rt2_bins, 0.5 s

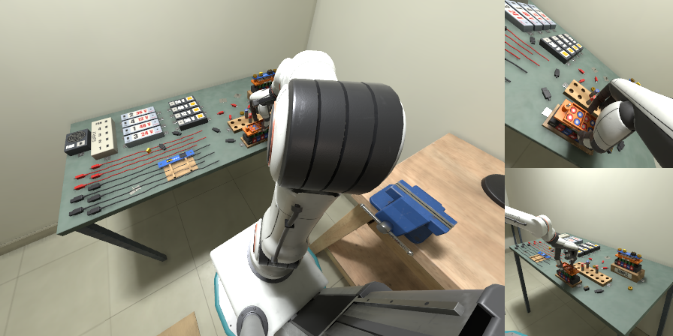R 511 -248 92, 1 -3 -100, 100 -5 1, 28, tips 20 33 177, 21 101 178, 9 64 89, -14 61 79, -31 59 72. Base. Camera 3 116 589, 50 -32 -80, -54 -84 0

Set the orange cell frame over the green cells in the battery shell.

0 128 128 125 128 128 128 231 128 128 128 128 128 128 128 128 128 128 128 128 128 128 128 128 128 128
